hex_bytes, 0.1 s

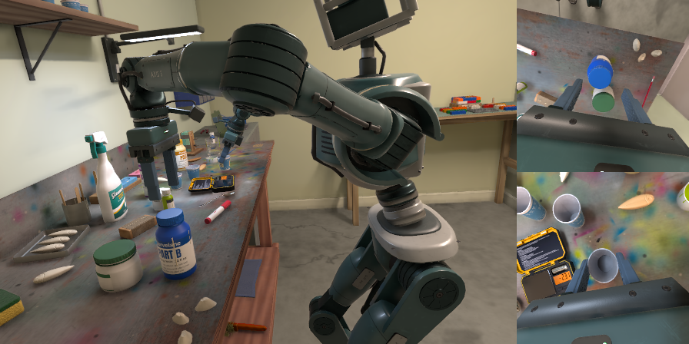R -175 323 1289, -47 88 4, 8 -1 100, 47. L -203 196 600, 0 100 -1, -17 -1 -99, 72. Base. Camera 392, -3 29 96, 100 10 0

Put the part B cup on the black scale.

82D76878B859809751950800800800800800800596800800800
